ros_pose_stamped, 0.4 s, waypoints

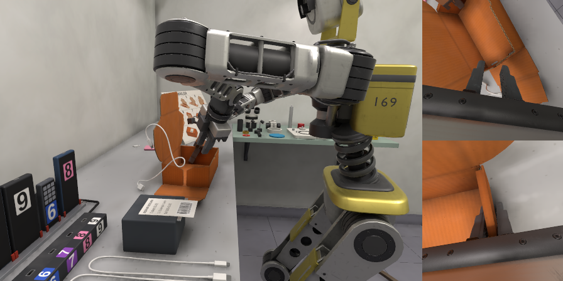R 499 -217 24, 48 0 -87, 13 -99 7, 14. L 382 12 146, 43 -36 -83, -59 58 -56, 28. Base. Camera 140 786 354, 26 -94 -23, -96 -28 2
right_pose: {position: {x: 0.4991, y: -0.2174, z: 0.0244}, orientation: {x: 0.966, y: 0.070, z: 0.250, w: 0.018}}
right_gripper: {position: 0.0140}
left_pose: {position: {x: 0.3821, y: 0.0124, z: 0.1458}, orientation: {x: -0.374, y: 0.880, z: -0.262, w: 0.133}}
left_gripper: {position: 0.0280}
base: {forward: 0.0000, left: 0.0000, turn_left: 0.000}

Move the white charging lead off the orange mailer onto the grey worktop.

right_pose: {position: {x: 0.4999, y: -0.2178, z: 0.0198}, orientation: {x: 0.965, y: 0.069, z: 0.252, w: 0.019}}
right_gripper: {position: 0.0139}
left_pose: {position: {x: 0.3837, y: 0.0337, z: 0.1549}, orientation: {x: -0.171, y: 0.887, z: -0.333, w: 0.272}}
base: {forward: 0.0001, left: 0.0000, turn_left: 0.000}
